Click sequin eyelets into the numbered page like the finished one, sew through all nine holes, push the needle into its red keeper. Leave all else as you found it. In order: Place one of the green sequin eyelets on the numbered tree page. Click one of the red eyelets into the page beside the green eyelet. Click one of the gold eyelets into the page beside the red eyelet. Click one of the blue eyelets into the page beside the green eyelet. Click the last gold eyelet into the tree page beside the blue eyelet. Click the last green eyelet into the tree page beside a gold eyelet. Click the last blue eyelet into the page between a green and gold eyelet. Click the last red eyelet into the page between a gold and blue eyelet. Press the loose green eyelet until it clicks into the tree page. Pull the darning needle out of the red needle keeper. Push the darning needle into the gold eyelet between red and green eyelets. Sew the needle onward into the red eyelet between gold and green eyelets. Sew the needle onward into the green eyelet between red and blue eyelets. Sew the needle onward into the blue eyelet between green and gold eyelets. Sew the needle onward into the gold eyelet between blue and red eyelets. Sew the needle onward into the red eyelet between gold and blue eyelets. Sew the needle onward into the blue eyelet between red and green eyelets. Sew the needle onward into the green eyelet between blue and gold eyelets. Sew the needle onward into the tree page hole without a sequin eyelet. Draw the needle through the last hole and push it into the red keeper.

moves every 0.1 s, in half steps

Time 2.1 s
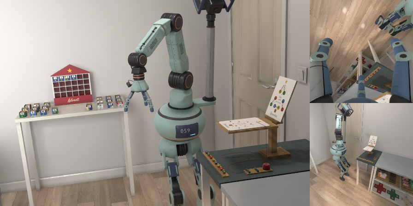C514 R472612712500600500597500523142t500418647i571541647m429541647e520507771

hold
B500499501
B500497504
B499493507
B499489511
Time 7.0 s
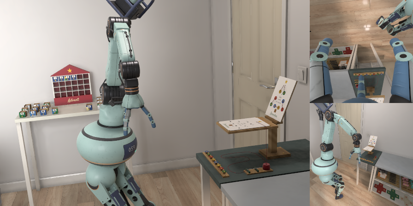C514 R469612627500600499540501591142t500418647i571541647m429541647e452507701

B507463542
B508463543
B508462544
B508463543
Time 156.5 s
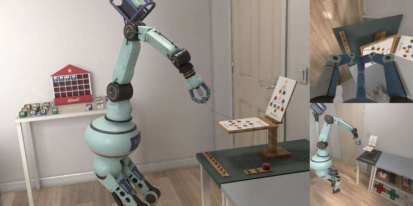C514 R553604688547588493578455457000t500494632i507504632m494503632e469515752

R467450480486470470500
R459448468483472470500
R445452454482476472500
R428456440481476473500
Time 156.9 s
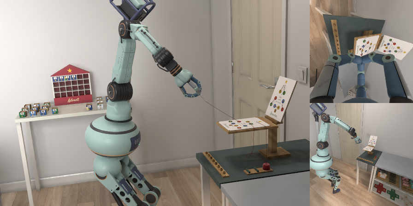C514 R545594682564577495574437477000t500494632i507504632m494503632e462512754

R409460431484476476500
R393472431494480482500
R385480438500482484500
R379480448501482483500
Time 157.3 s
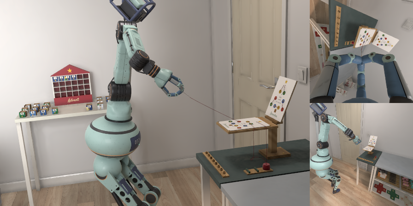C514 R521585666577563502563423495000t500494632i507504632m494503632e458514745

R377476460500484482500
R376472467500488482500
R376474474498490483500
R373478477496494483500
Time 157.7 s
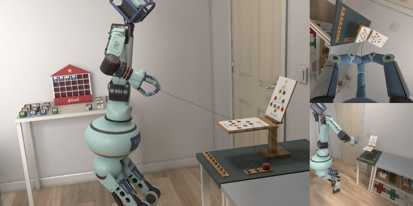C514 R494579658585552509552415501000t500494632i507504632m494502632e450517734

R369484482497498485500
R369490485497502487500
R368498489498506493500
R371504492501510496500
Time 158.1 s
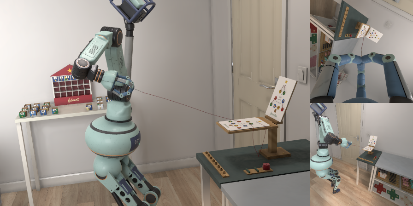C514 R464576655590544506544410503000t500494632i507504632m494502632e438520728

R369508497501514496500
R370510503500514497500
R372510510500514497500
R371512517501514498500
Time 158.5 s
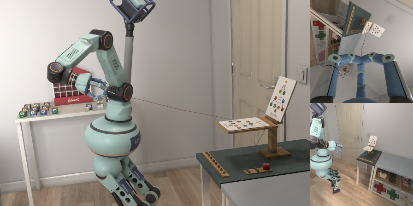C514 R435577655591541496541409498000t500494632i507504632m494502632e424522726

R371512520501516498500
R373514521501518498500
R374518523500518500500
R373522524500518500500
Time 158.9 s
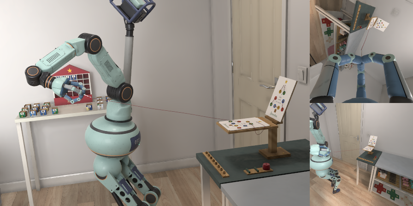C514 R406580659591539484539408493000t500494632i507504632m494502632e409526726

R372524526502520501500
R376526527502520504500
R378530534502522504500
R381532539500522503500
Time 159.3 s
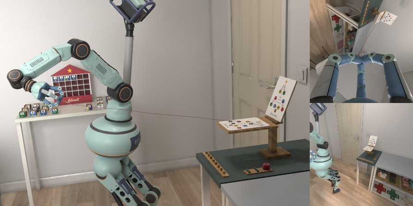C514 R378586665586541470539409486000t500494632i507504632m494502632e392533730

R409524534500516503500
R457512517
hold
hold
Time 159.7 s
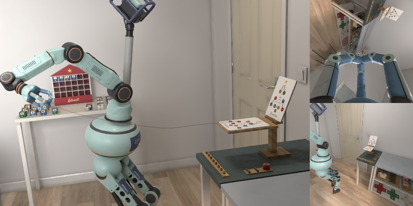C514 R365589670584542464538409483000t500494632i507504632m494502632e385536733

hold
hold
hold
hold
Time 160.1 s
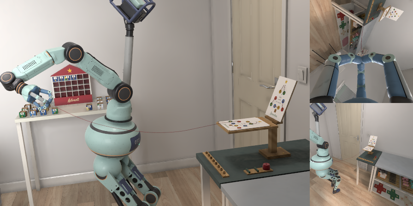C514 R366589669584542465539409483000t500494632i507504632m494502632e386536733

hold
hold
R453514526500510500500
R406526550502518501500
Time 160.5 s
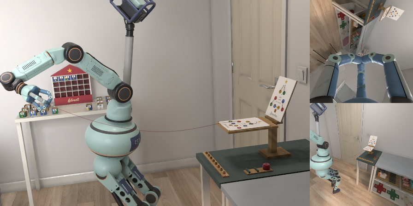C514 R362590671582542462538409482000t500494632i507504632m494502632e383537734

R401528556502518501500
R421526548500516503500
R448518534500512503500
R469512524500508500500
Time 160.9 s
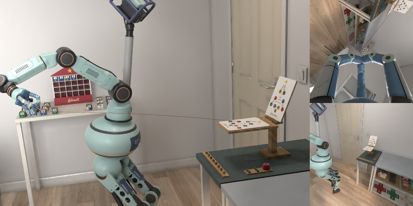C514 R344596682577543453537410477000t500494632i507504632m494502632e373543741

R484506513
hold
Rt500506496i491495493m510495493
Rt500507495i490494492m511495492
Ri489494491m511494491
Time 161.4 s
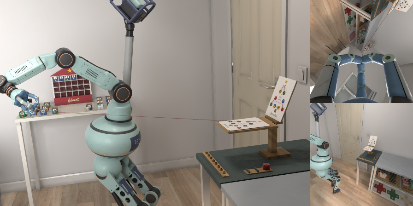C514 R342597683576543452536410477000t500494632i507504633m494502633e372544742

hold
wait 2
R500498497
R513498485500496500500
R533496467500492500500
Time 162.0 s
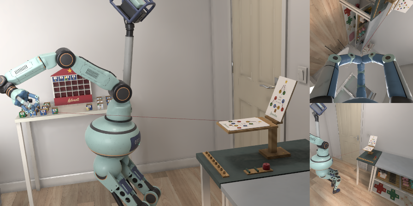C514 R344596681577543453537410477000t500494632i507504632m494502632e373543741

R559494445498486499500t500506496i491495493m510495493
R580492429498480499500
R595490423500478497500
R605490424498478496500i490495492m510495492
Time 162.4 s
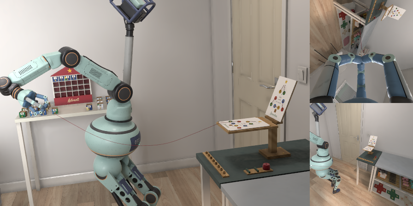C514 R363594666584541465538409483000t500494632i507504633m494502633e380542731

R610492431498478496500t500507495m511495492
R614492436498478496500i489494492m511495491
R614492442498478496500
R617492447498478496500
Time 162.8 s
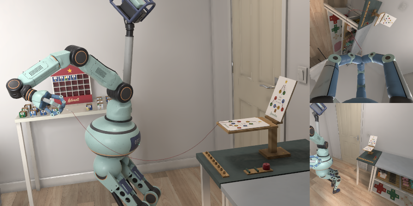C514 R389593652590539480538408491000t500494632i507504633m494502633e393540721

R620494457499478494500i489494491
R625496463499478494500
R628502469499480494500
R627506476498480493500
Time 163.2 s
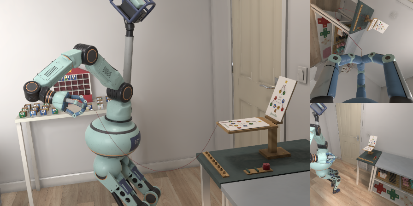C514 R417592645594535495535406498000t500494632i507504633m494502633e406538713

R627512486498482493500
R624518492499484494500
R626522501501484493500
R626524509501484493500
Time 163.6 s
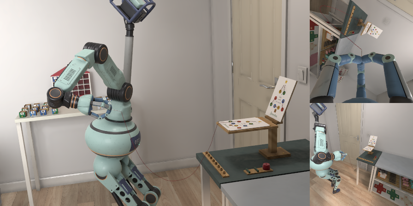C514 R445596645595530507530405502000t500494632i507504633m494502633e420537709

R625524516499484494500
R624526523505486497500
R618530531519488505500
R607532537530488517500
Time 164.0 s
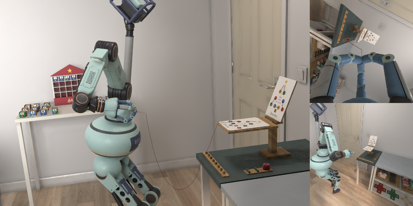C514 R472603651593529520531405496000t500494632i507504633m494502633e434536707

R591534537538490526500
R577534536541494532500
R564532535540496533500
R556530533537498536500
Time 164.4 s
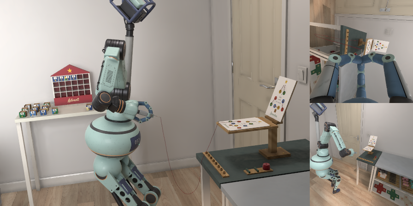C514 R488610660583542535553420471000t500494632i507504633m494502633e445534709

R548528530535502539500
R544526529533504541500
R539526528531506541500
R536524525528508544500
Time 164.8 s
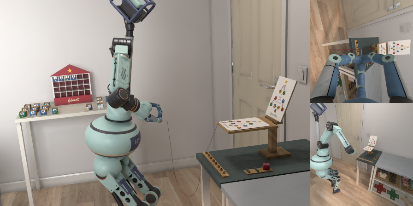C514 R497617667569557545572450452000t500494632i507504633m494502633e453533711

R532522524525512545500
R530522523522514545500
R530522520518516547500
R528520516516518547500
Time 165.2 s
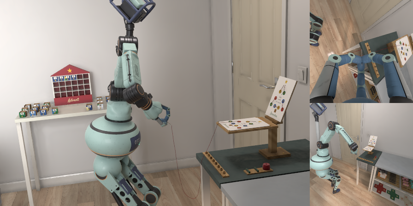C514 R504622671552571548577485438000t500494632i507504633m494502633e460532715

R527516515513520547500
R527514515510524547500
R529514512504526545500
R529512509500528544500
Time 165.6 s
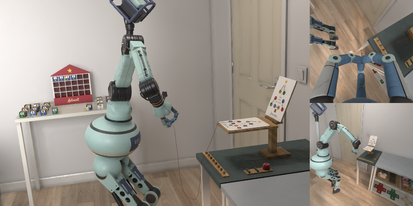C514 R509626674533583544565514425000t500494632i507504633m494502633e467531719

R530508507498530543500
R533504504494532542500
R536502504489536538500
R539500504486538535500
